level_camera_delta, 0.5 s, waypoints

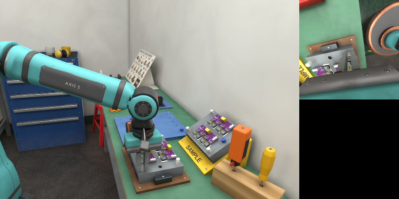R -11 445 549, 0 100 0, -95 0 -30, 11. Base. Camera 497, 1 36 93, 100 -3 0

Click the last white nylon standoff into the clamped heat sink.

R500505500500500500489 B500500500
